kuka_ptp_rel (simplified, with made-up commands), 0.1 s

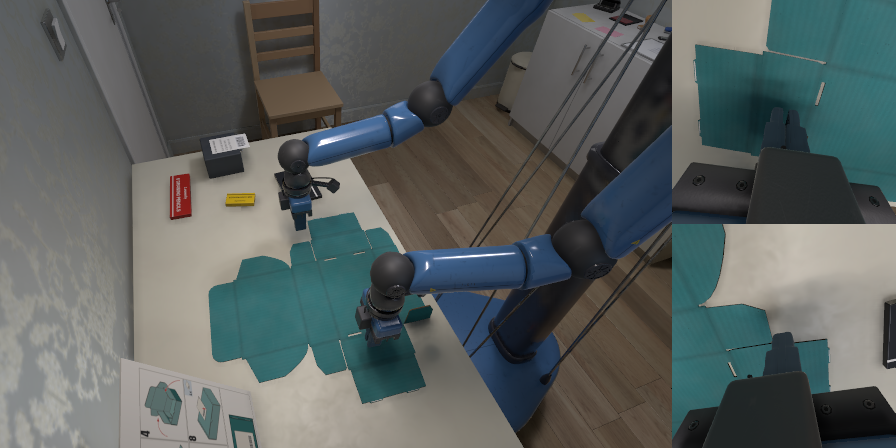R joints -1 27 54 0 -82 0, 588 -209 52, 0 0 -100, 2 -100 0, 0. L joints -10 9 80 -1 -85 11, 501 142 48, 7 0 -100, 2 -100 0, 5. Torso joints 801. Base. Camera 685 507 825, -18 -66 -73, -97 25 1

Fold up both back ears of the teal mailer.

R: PTP_REL {A1 0.02, A2 0.14, A3 -0.29, A4 0.01, A5 0.12, A6 -0.02}
L: PTP_REL {A1 1.81, A2 3.83, A3 -5.39, A4 0.19, A5 0.47, A6 -1.97}
L: GRIP(0.0)
